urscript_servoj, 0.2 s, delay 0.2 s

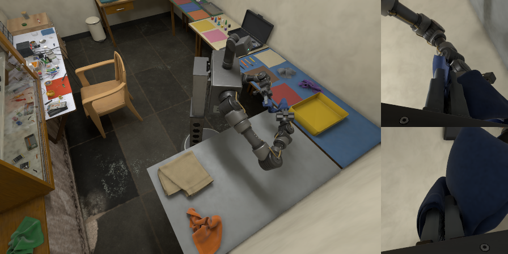R joints 59 47 -83 108 2 24 48, 506 -52 1031, 12 99 6, -95 13 -27, 4. L joints 25 18 -24 117 -65 11 101, 391 -26 1016, -11 -99 0, 61 -7 -79, 4. Torso joints 732. Base. Camera -115 -977 2038, -3 56 -83, 100 7 1
servoj([1.0227, 0.8135, -1.4444, 1.8876, 0.0267, 0.4224, 0.8456]) # right
rq_move(246) # right
servoj([0.4307, 0.3160, -0.4136, 2.0430, -1.1386, 0.1894, 1.7638]) # left
rq_move(245) # left
set_torso([0.732])
set_base([0.000, 0.000, 0.0000])

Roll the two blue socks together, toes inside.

servoj([1.0126, 0.8122, -1.4260, 1.8861, 0.0135, 0.4255, 1.1329]) # right
servoj([0.4240, 0.3206, -0.4267, 2.0114, -1.1329, 0.2008, 1.6596]) # left
rq_move(246) # left
set_base([0.000, 0.000, 0.0004])
